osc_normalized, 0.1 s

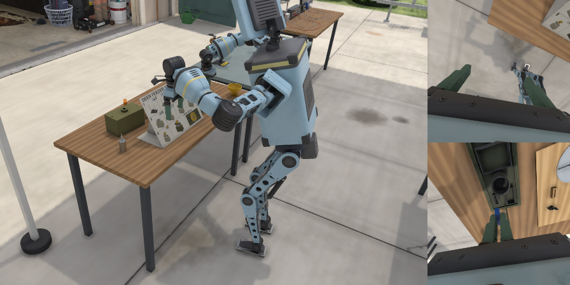R 528 -343 147, -4 -20 -98, 99 -17 0, 8. L 380 476 382, 0 0 -100, 0 -100 0, 110. Base. Camera -215 1706 1134, 26 -79 -55, -94 -35 5

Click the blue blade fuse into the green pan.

[-0.017, -0.022, -0.127, 0.001, 0.002, 0.009, 0.99, 0.000, 0.000, 0.000, 0.000, 0.000, 0.000, -1.00, 0.000, 0.000, 0.000]
